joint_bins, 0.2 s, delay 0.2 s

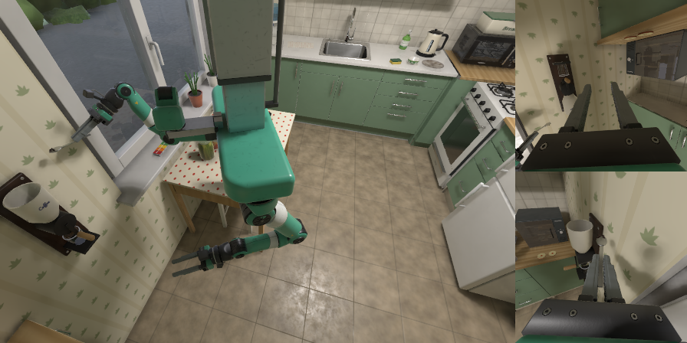R joints 15 75 80 -134 96 -19, 597 -180 630, 75 54 -38, 59 -81 0, 8. L joints 6 -38 136 5 -14 -5, 319 229 285, 99 8 -10, -8 100 0, 38. Torso joints 324. Base. Camera 74 589 1174, -13 -65 -75, -98 20 0

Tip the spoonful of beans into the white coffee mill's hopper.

128 128 128 128 128 128 0 127 128 128 124 128 132 120 128 139 151 133
